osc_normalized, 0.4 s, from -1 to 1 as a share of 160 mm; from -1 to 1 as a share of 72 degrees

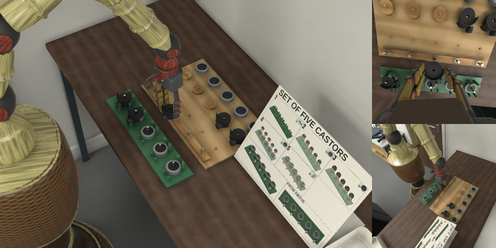R 539 138 99, 1 0 -100, 46 -89 0, 54. Base. Camera 314 -1071 1491, 14 62 -77, 97 -23 -1

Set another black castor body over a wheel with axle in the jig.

[-0.415, -0.133, -0.016, 0.000, 0.000, 0.000, 0.32, 0.000, 0.000, 0.000]
